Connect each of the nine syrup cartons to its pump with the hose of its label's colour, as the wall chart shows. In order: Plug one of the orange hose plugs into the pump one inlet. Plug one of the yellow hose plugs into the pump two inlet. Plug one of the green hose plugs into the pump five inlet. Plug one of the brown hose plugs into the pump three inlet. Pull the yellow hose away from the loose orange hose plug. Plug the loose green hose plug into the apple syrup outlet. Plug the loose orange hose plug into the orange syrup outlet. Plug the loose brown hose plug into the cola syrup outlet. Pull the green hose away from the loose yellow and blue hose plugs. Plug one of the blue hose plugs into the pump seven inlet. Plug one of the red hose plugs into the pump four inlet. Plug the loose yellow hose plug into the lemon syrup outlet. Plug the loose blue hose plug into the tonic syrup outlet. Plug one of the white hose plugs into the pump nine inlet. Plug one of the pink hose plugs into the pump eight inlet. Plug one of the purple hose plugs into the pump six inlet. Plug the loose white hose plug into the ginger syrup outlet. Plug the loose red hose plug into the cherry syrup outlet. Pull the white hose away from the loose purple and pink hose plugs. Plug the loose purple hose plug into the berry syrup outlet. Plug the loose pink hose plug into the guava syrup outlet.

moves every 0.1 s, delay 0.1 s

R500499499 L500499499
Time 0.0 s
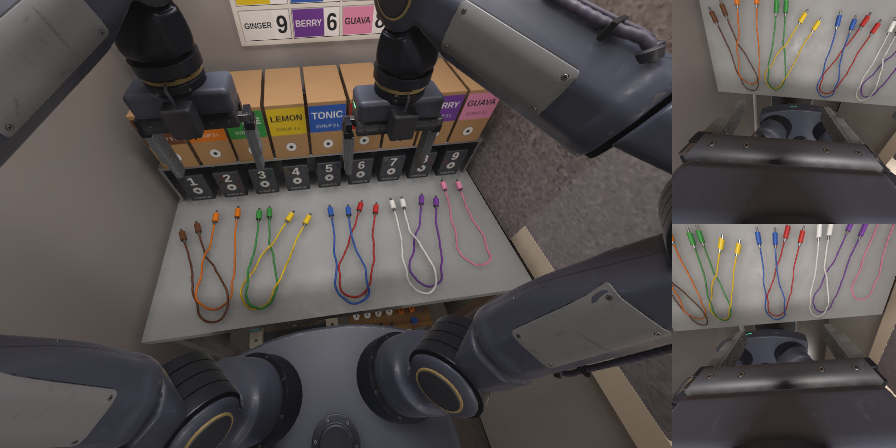C556 R518577331500600500599500514110e567533273 L453571323500600500599500514110e424532253 E492556

B499495500
B496482500
B493467499
B492460499
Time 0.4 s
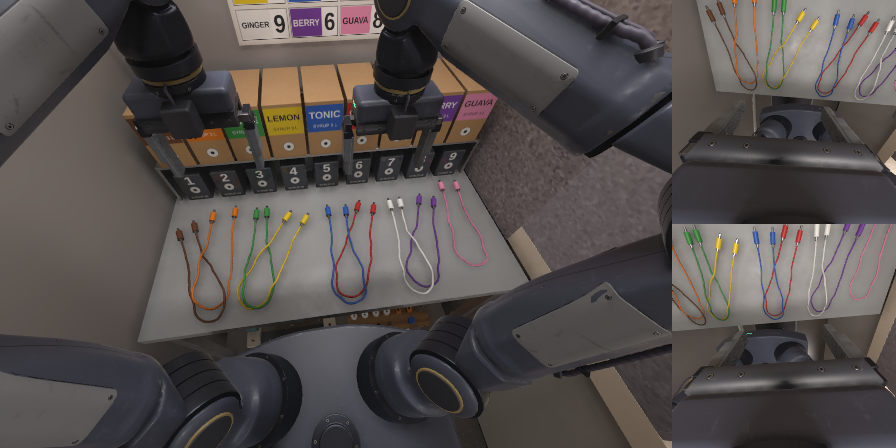C556 R518577331501600500599500514110e567533273 L454571323501600500599499514110e424532253 E492556

B493462499
R498500499 L498500499 B495474500
hold
hold
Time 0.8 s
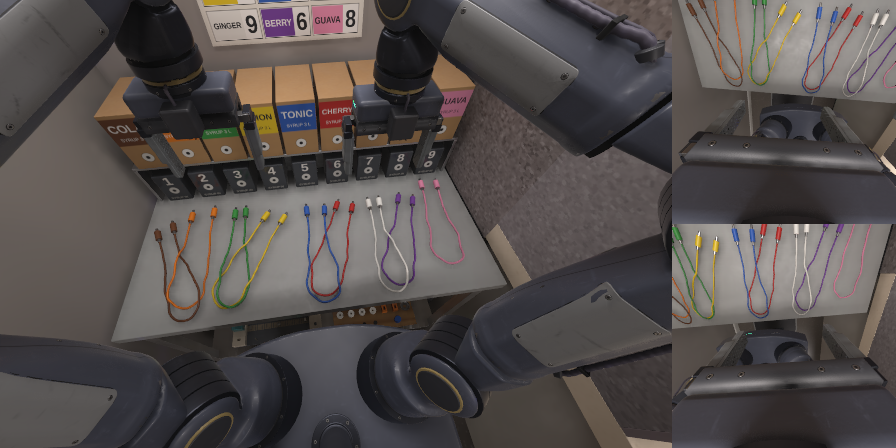C556 R517578331499600500599501514110e565533273 L453571323499600500599501514110e422532253 E492556

hold
hold
hold
hold
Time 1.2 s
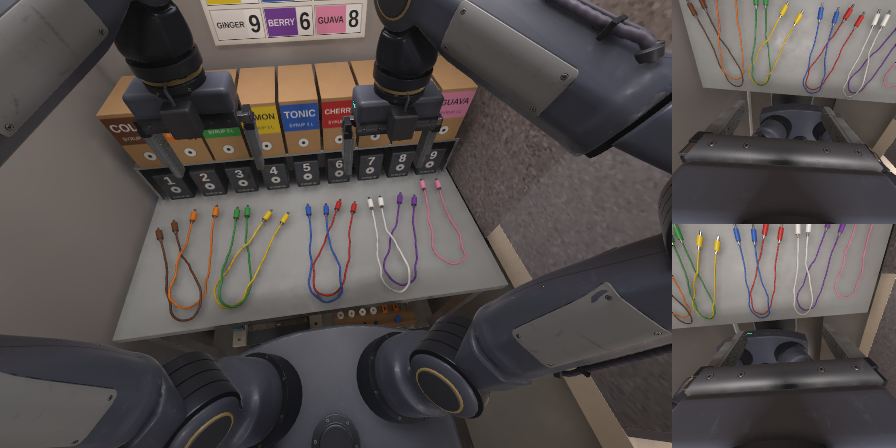C556 R518577331500600500599500514110e567533273 L453571323500600500599500514110e424532253 E492556

hold
hold
R500500499 L500500499
R500503499e500504500 L500503499e500504500
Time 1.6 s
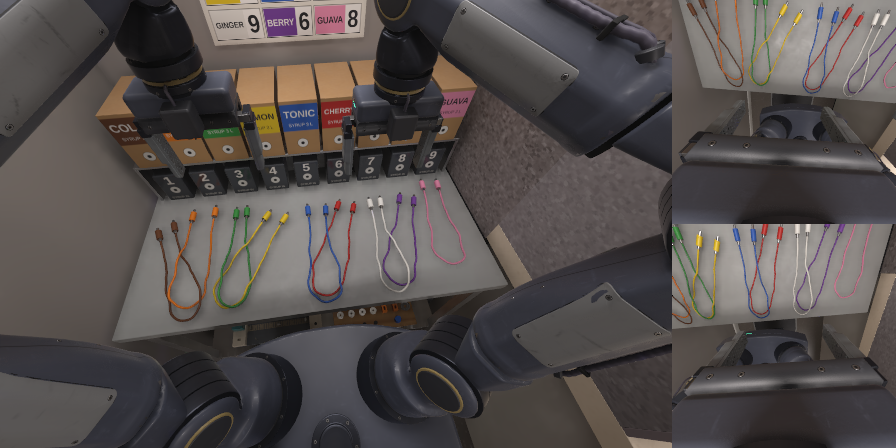C556 R518577331500600500599500514110e567533273 L453571323500600500599500514110e424532253 E492556

R500509498e500510500 L500509498e500510500
R500515498e500516500 L500515498e500516500
R500520499e500520500 L500520498e500520500
R500523499e500521500 L500524499e500521500
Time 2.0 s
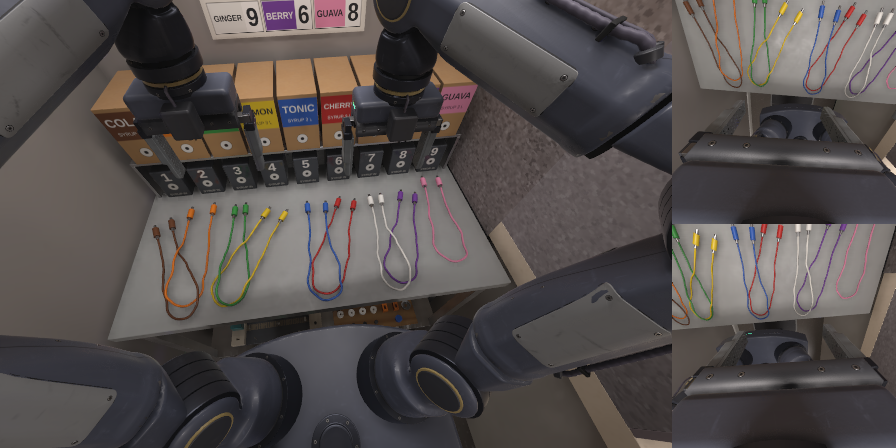C556 R518578331500600500599500514110e567533273 L453571323500600500599500514110e424532253 E492556

R500527499e501522499 L500527499e499522499
R501523499e501521499 L501523498e499521500
R501521498e500521500 L501520498e500521500
R500519498e500521500 L500519499e500520500
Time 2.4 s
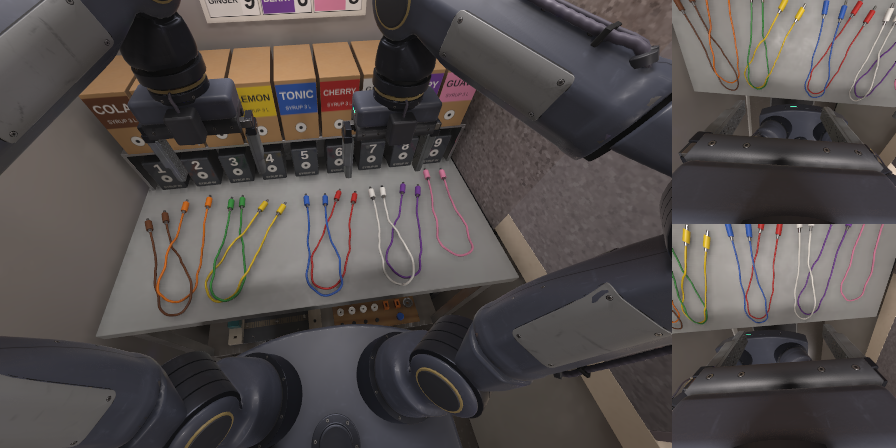C556 R518579331500600500599500514110e568532272 L454573323500600500599500514110e424531253 E492556

R500519499e500521500 L500519499e500521500
R500520499e500521500 L500520499e500521500
R500520499e500520500 L500520499e500520500
R500520498e500520500 L500520499e500520500
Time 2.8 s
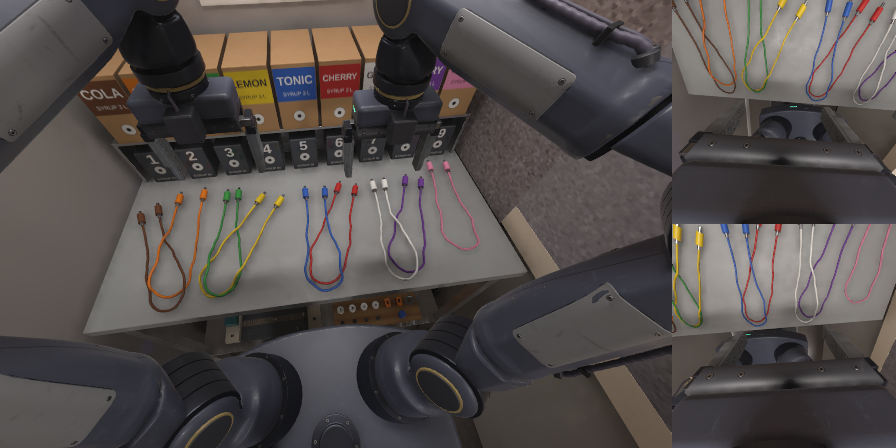C556 R518579331500600500599500514110e568532272 L453572323500600500599500514110e424531253 E492556

R500520499e500521500 L500520499e500521500
R500521499e500522500 L500521498e500522500
R500521499e500522500 L500521498e500522500
R500520498e500521500 L500520499e500521500
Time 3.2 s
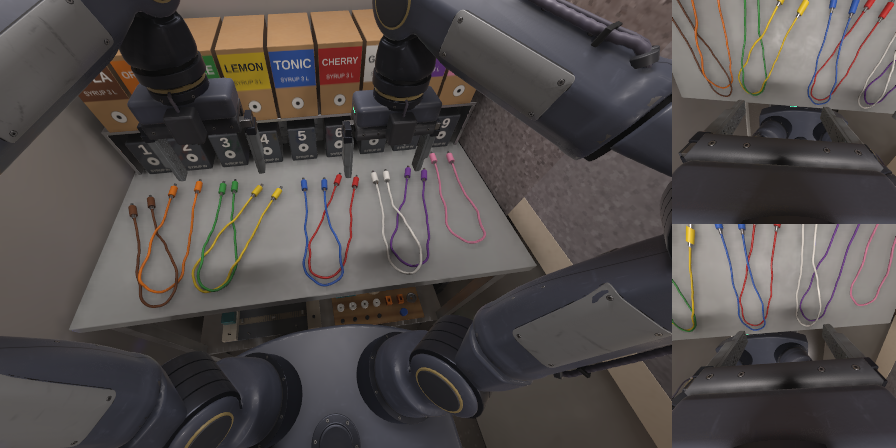C556 R518579331500600500599500514110e568532272 L453573323500600500599500514110e424531253 E492556

R500519498e500520500 L500519499e500520500
R500520499e500520500 L500520499e500520500
R500519499e500521500 L500519499e500521500
R500520499e500522500 L501520499e500522500
